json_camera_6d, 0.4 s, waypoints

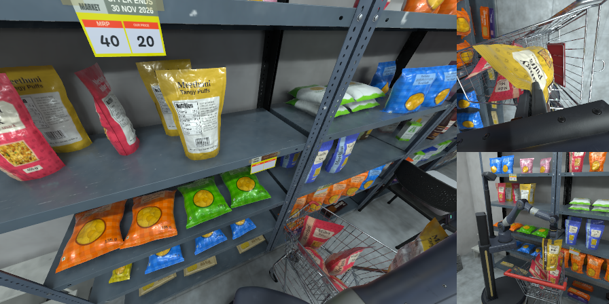R 712 307 497, -2 78 63, 66 48 -57, 2. Base. Head 13 38. Camera 1616, 0 -79 -61
{"arm": {"position": [0.712, 0.307, 0.497], "rotation": [0.750, -0.402, 0.526, 0.661, 0.483, -0.574], "gripper": 0.002}, "base": [0.000, 0.000, 0.000], "head": [0.235, 0.657]}

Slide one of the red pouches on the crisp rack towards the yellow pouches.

{"arm": {"position": [0.722, 0.317, 0.497], "rotation": [0.743, -0.407, 0.531, 0.669, 0.456, -0.587], "gripper": 0.000}, "base": [0.000, 0.000, -0.001], "head": [0.232, 0.657]}
